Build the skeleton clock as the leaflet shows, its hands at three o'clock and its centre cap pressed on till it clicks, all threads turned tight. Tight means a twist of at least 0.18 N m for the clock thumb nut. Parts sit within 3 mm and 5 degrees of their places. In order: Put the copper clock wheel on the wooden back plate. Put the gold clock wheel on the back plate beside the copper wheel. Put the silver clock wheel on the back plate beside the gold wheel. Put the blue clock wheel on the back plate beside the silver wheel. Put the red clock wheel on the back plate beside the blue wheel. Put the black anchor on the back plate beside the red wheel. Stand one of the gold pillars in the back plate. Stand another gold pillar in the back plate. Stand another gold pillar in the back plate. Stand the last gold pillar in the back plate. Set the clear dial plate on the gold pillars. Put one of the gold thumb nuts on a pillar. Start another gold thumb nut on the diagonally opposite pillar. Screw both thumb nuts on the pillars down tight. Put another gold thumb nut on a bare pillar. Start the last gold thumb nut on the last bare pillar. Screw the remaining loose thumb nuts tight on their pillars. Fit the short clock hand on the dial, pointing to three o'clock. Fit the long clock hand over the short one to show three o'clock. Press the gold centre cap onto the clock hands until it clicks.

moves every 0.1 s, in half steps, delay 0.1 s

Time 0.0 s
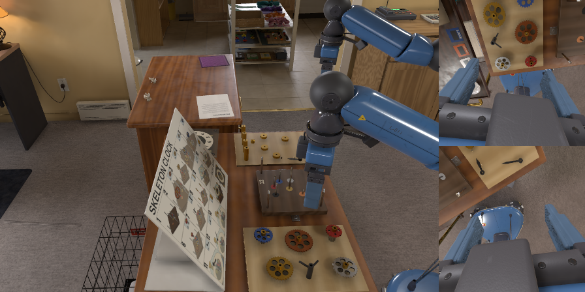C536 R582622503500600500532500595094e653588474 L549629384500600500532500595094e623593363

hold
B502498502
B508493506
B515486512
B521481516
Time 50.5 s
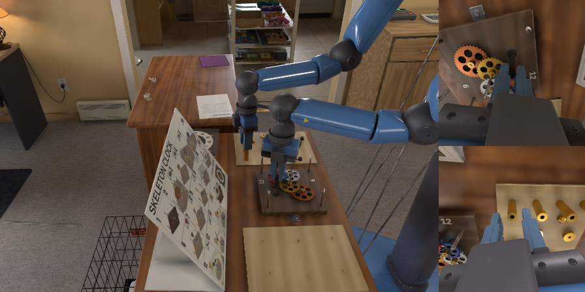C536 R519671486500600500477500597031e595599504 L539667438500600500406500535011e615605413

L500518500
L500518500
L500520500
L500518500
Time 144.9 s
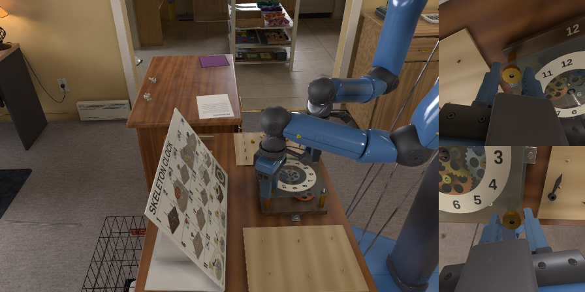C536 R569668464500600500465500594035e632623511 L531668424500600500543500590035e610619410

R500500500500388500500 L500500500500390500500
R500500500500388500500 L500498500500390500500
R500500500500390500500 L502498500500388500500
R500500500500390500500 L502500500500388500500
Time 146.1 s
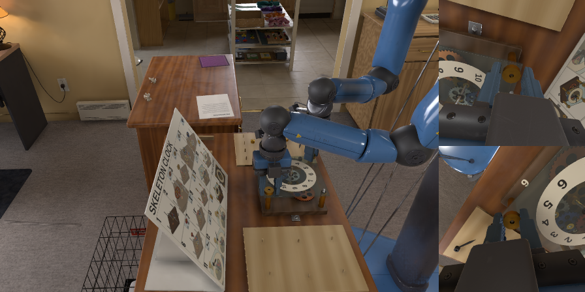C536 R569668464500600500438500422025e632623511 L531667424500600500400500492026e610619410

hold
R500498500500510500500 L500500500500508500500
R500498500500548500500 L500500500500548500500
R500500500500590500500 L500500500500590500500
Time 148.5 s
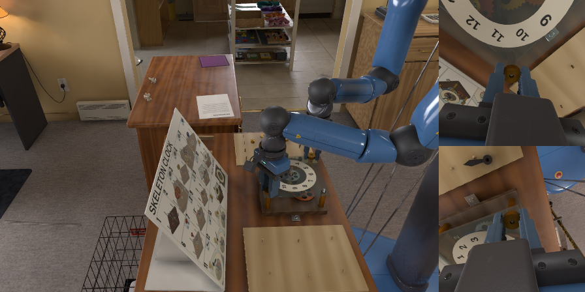C536 R569668464500600500596500472024e633623511 L531668424500600500546500411024e609619410

R500500502500564500500 L500500500500564500500
R500500502500522500500
hold
hold
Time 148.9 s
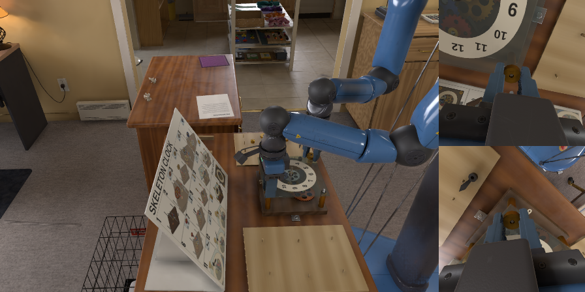C536 R569668464500600500578500438024e633623511 L531668424500600500509500400024e609619410

R500498502500500500511 L500500500500500500511
hold
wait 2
R500500500
hold
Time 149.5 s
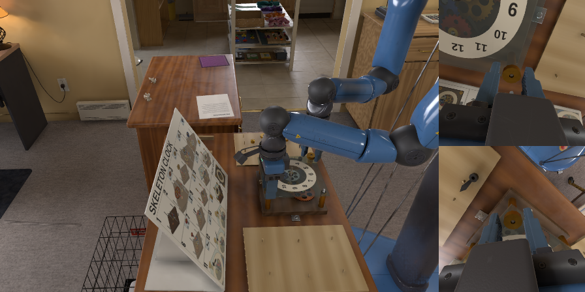C536 R569668464500600500578500437035e633623511 L531668424500600500509500400035e609619410

R500500500500474500500 L500500500500474500500
R500500500500428500500 L500500500500430500500
R500500500500400500500 L500498500500400500500
R500500500500390500500 L500498500500390500500
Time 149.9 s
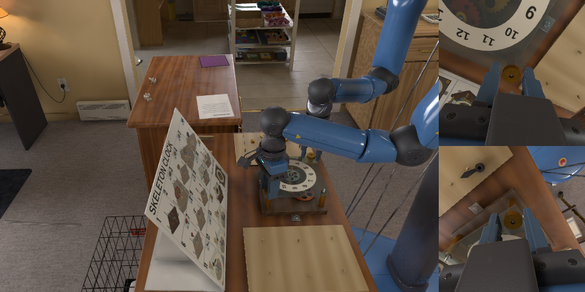C536 R569668464500600500595500469035e633623511 L531668424500600500543500410035e609619410

R502500500500388500500 L500500500500388500500
R502500500500388500500 L500500500500388500500
R500498500500390500500 L502500500500390500500
R500498500500390500500 L502500500500390500500
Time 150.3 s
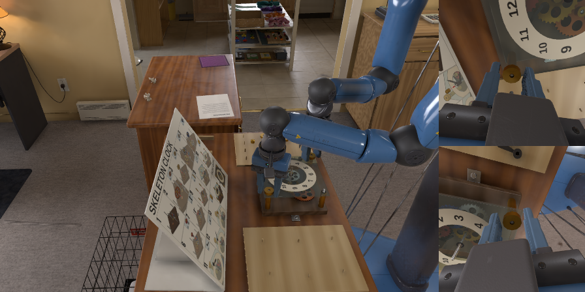C536 R569668464500600500585500552035e633623511 L531668424500600500597500474035e609619410

R500500500500390500500 L500500500500390500500
R500500500500388500500 L500500500500388500500
R500500500500390500500 L500498500500388500500
R500500500500390500500 L500498500500390500500
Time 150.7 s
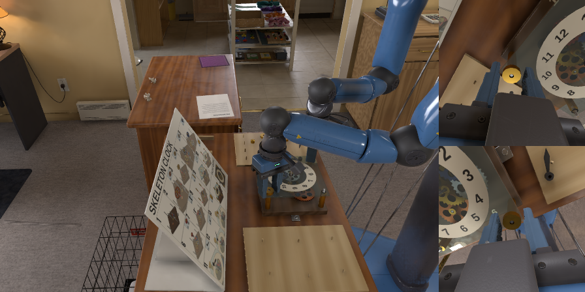C536 R569668464500600500517500599035e633623511 L531668424500600500583500556035e610619410

R500500500500388500500 L500500500500390500500
R500500500502390500500 L500500500500390500500
R500498500502390500500 L500500500500388500500
R500498500500388498500 L500500500500388500500
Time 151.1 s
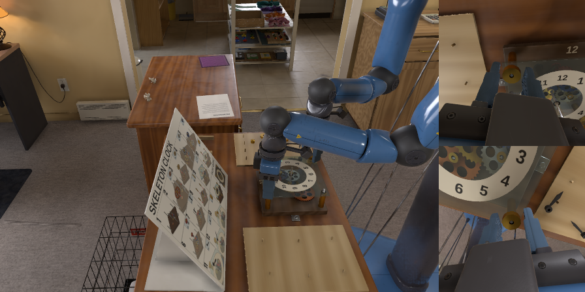C536 R569668464500600500437500578035e633623511 L531668424500600500512500599035e610619410

R500500500500388498500 L500500500500390500500
R502500500500390500500 L502498500500390500500
R502500500500390500500 L502498500500390500500
R500500500500388500500 L500500500502388500500
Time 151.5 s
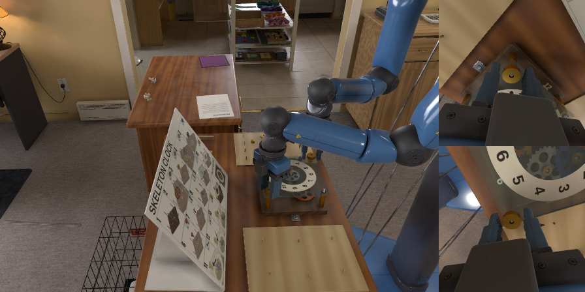C536 R569668464500600500400500503035e632623511 L531668424500600500433500574035e610619410

R500498500500390500500 L500500500502388500500
R500498500500390500500 L500500500500390500500
R500500500500414500465 L500500500500416500465
R500500500500460500500 L500498500500460500500
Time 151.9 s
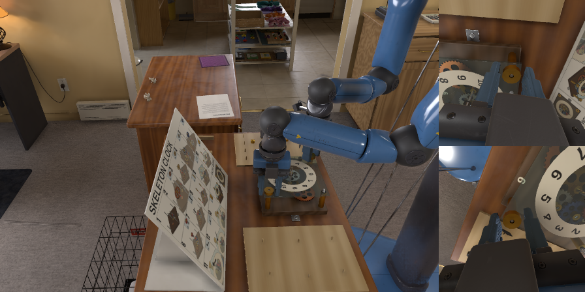C536 R569668464500600501430500428035e632623511 L531668424500600500400500501035e610619410

hold
hold
hold
L500500500
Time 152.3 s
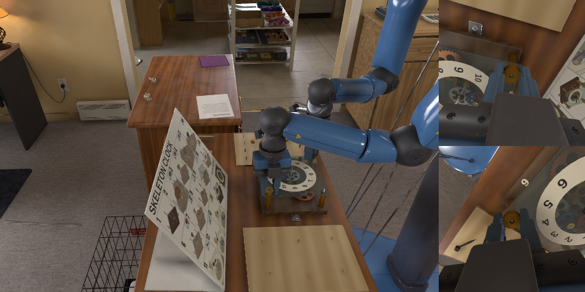C536 R569668464500600501438500422025e632623511 L531668424500600500400500491024e609619410

hold
hold
R500500500500524500500 L500500500500524500500
R500500500500566500500 L500500500500570500500
R500500500500596500500 L500500500500598500500
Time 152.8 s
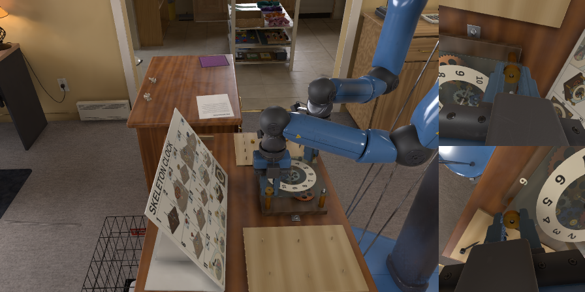C536 R569668464500600501427500432024e632623511 L531668424500600500400500507024e609619410

R500500500500604500500 L500500500500606500500
R500500500500604500500 L500500500500608500500
R500500500500604500500 L500500500500608500500
R500500500500606500500 L500500500500608500500
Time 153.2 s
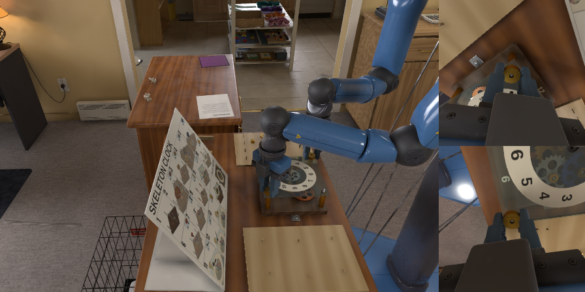C536 R569668464500600500400500505024e632623511 L531668424500600500437500577024e609619410

R500500500500606502500 L502500500500608500500
R498500500500604502500 L502500500500608500500
R498500500500604500500 L502500500500610500500
R498500500502606500500 L502500500500608500500
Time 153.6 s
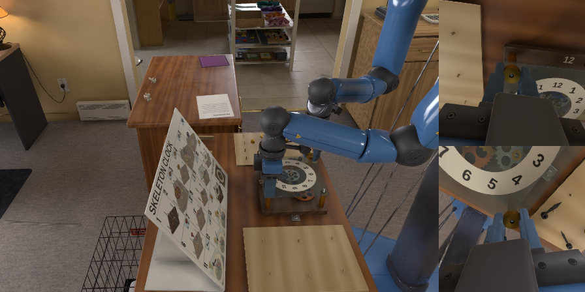C536 R569668464500600500435500576024e633623511 L531668424500600500515500599024e609619410

R498500500502606500500 L500500500500608500500
R498500500500604502500 L500500500500608500500
R498500500502604502500 L500500500500608500500
R498500502502606500500 L500500500500608500500
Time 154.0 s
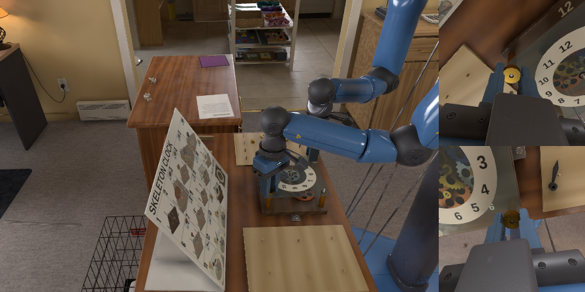C536 R570668464500600500510500600024e632623511 L531668424500600500583500555024e609619410

R498500502500606500500 L500500498500608500500
R498500502502604500500 L500500498500608500500
R498500502502606500500 L500500498500608500500
R498500502502606500500 L500500498500608500500
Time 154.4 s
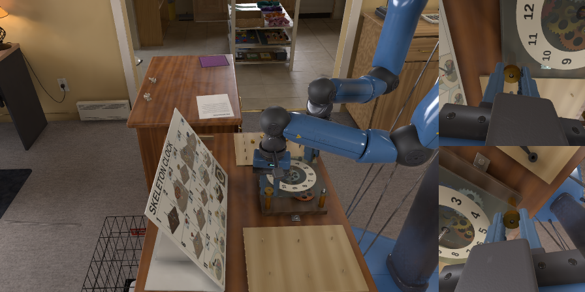C536 R569668464500600500578500562024e632623511 L531668424500600500597500476024e610619410

R498500502502606500500 L500500500500610500500
R500500502502608502500 L500500500500612500500
R500500500500610502500 L500500500500612500500
R500500500500584500500 L500500500500586500500
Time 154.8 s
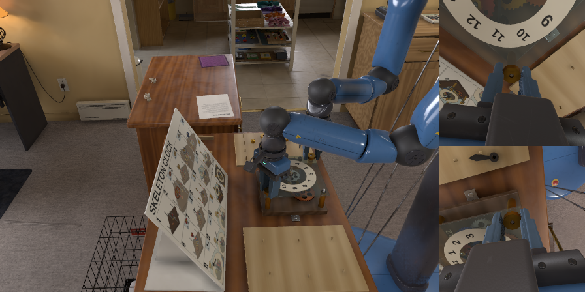C536 R569668464500600500599500486027e632623511 L531668424500600500548500412027e609619410

R498500500500540500500 L500500500500542500500
hold
hold
R498500500500502500511 L500500500500500500511
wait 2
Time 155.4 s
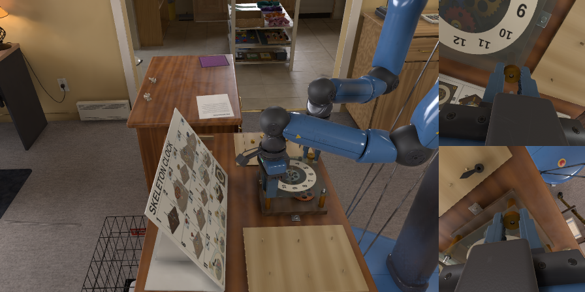C536 R569668464501600500591500460024e632623511 L531668424500600500521500402024e609619410

hold
hold
hold
R502496500 L500498500
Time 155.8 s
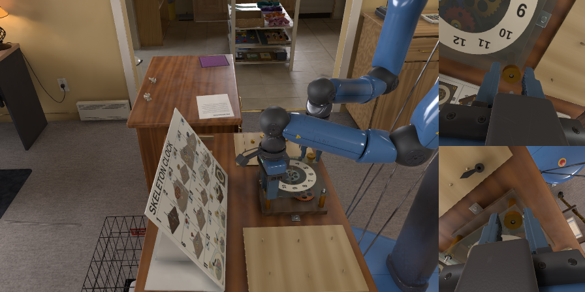C536 R569668464500600500591500459035e632623511 L531668424500600500521500402035e609619410

R502484500 L500488500
R500472504 L500476498500496500500
R497468518500502500500 L500474494500480500500
R491474537500506500503 L503478486500458500500
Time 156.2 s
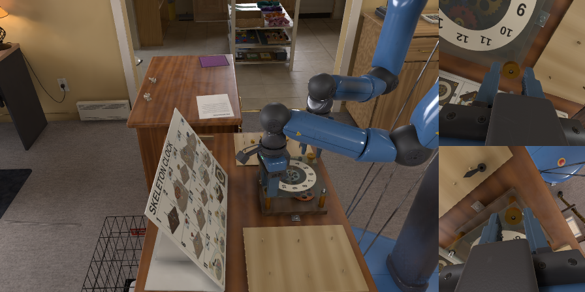C536 R569664465500600500591500459035e632623510 L531665424500600500524500403035e609619410

R485498563500510500500 L504488478500432500500
R481524587500514500500 L504498472500412500500
R478534601500518500500 L504504470500402500500
R475538606502518500505 L505504468500398500500
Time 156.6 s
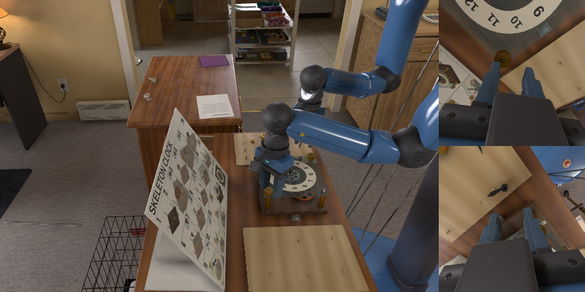C536 R565665481501600500587499451038e635624513 L532663418500600500573500431035e610619409

R473540606502518502500 L503504468498396500500
R476540604502518502500 L503504468498396500500
R478536599502516500500 L505502468500396500500
R479534587502514500500 L505502466500396500500
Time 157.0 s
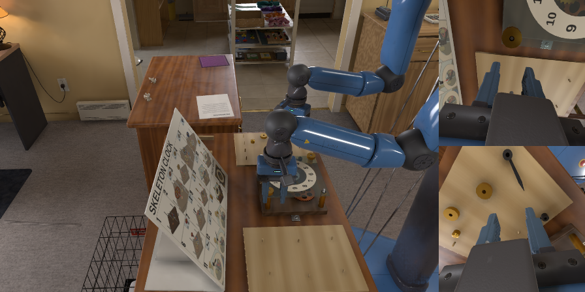C536 R560674504500600500579499439040e639623513 L533664411500600500600500504035e611619407

R486532555502510502500 L503504468500396500500
R494528526 L503504468500396500500
R499518508 L505504466500394500500
L505502466500396500500
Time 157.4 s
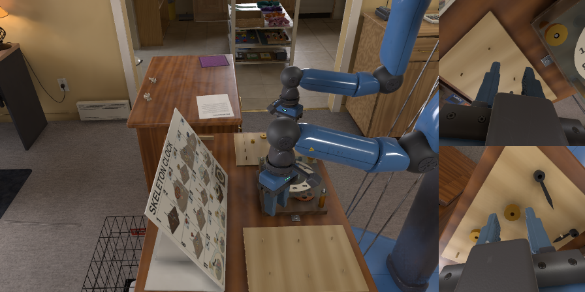C536 R557680515500600500575500434040e637624513 L534664404500600500566500575035e612620405

R500500500 L505502468500396500500
L505504468500396500500
L505504468500394500500
L503502468500396500500
